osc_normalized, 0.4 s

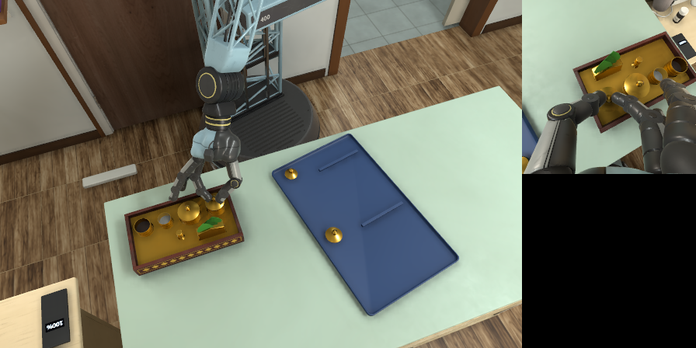R 606 -498 97, 42 -42 -80, -68 -73 3, 7, tips 0 -16 175, 30 94 177, 0 14 178, -30 94 176. Camera 1081 -630 948, -46 26 -85, 54 84 -3

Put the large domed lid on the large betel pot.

[-0.002, -0.001, -0.039, 0.004, 0.001, 0.003, 1.00, 0.000, 0.000, 0.000, 0.000, 0.000, 0.000, 0.000, 0.000, 0.000, 0.000, 0.000, 0.000]
